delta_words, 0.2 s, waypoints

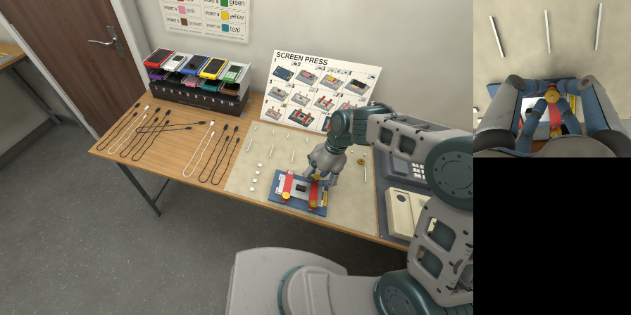R 288 634 391, 0 100 0, 37 0 -93, 31, tips 0 -26 157, 25 0 158, 0 25 158, -26 0 158. Base. Camera 691, 0 80 60, 100 0 0

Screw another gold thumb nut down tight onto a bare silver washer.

R down 1 tipaway 0 open 12t500494500i505500500m500506499r496500500 B500500500
